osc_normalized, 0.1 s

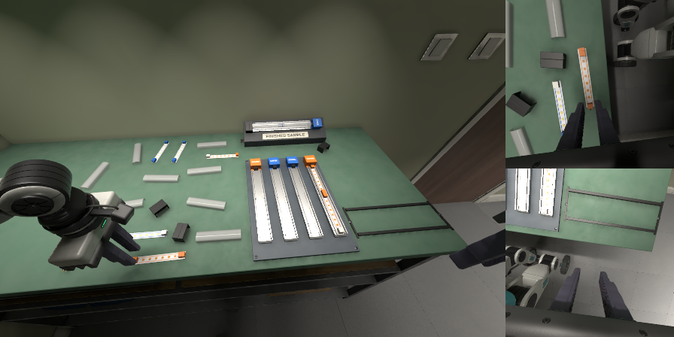R 259 -400 153, 0 0 -100, 8 -100 0, 38. L 301 293 47, 0 0 -100, -99 -12 0, 21. Base. Head 0 46. Camera 150 0 499, 70 0 -72, 0 -100 0

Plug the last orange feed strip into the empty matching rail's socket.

[0.000, 0.000, 0.000, 0.000, 0.000, 0.000, 0.41, 0.001, 0.000, -0.043, 0.000, 0.000, 0.000, 0.67, 0.000, 0.000, 0.000, 0.000, 0.000]
